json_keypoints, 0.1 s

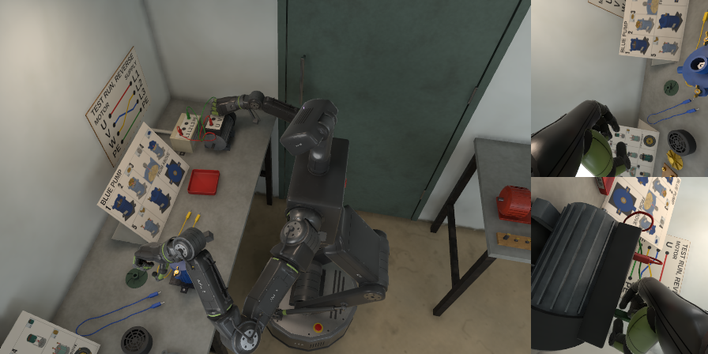R 539 -504 958, 70 -58 -41, 64 77 3, 7, tips 17 31 106, 18 64 108, 7 43 72, -10 41 63, -22 40 56. L 442 416 1172, 28 50 -82, -87 49 0, 8, tips 17 -30 106, 18 -64 108, 6 -43 75, -10 -40 66, -21 -39 60. Base. Camera -5 792 2220, 15 -59 -80, -98 -21 -3
{"right": {"points": [454.0, -434.5, 1007.6, 529.8, -514.2, 957.6, 547.3, -493.3, 958.2], "thumb": [16.8, 31.1, 105.9], "index": [17.6, 63.6, 107.8], "middle": [6.6, 43.0, 71.9], "ring": [-10.0, 40.7, 62.7], "little": [-22.1, 39.8, 56.5]}, "left": {"points": [408.2, 356.2, 1269.6, 430.0, 423.2, 1171.5, 454.5, 409.5, 1171.6], "thumb": [17.1, -30.4, 106.2], "index": [17.6, -63.8, 108.1], "middle": [6.1, -43.3, 74.6], "ring": [-9.9, -40.1, 66.1], "little": [-21.1, -38.8, 59.8]}, "base": [0.0, 0.0, 0.000]}

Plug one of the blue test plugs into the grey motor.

{"right": {"points": [437.9, -421.4, 1011.3, 513.4, -501.3, 961.2, 531.4, -479.9, 961.9], "thumb": [17.0, 31.0, 105.9], "index": [17.4, 63.5, 107.8], "middle": [6.6, 43.3, 73.4], "ring": [-10.0, 40.7, 64.7], "little": [-21.7, 39.7, 58.1]}, "left": {"points": [408.4, 356.1, 1269.5, 430.2, 423.1, 1171.3, 454.7, 409.4, 1171.4], "thumb": [17.0, -30.6, 106.2], "index": [17.5, -63.6, 108.0], "middle": [6.0, -43.4, 74.6], "ring": [-9.9, -40.6, 65.9], "little": [-21.7, -39.0, 59.3]}}
